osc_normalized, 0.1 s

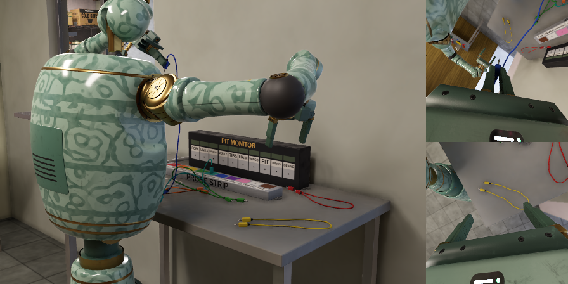R 375 -366 1082, 6 29 -95, 98 -21 0, 110. L 315 90 1291, 10 -78 -61, 90 33 -27, 11. Base. Camera -683 -1152 1311, 69 70 -18, 71 -70 0

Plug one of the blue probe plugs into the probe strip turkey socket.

[0.000, 0.000, 0.000, 0.000, 0.000, 0.000, -1.00, -0.036, -0.005, 0.072, -0.037, 0.014, 0.006, 1.00, 0.000, 0.000, 0.000]
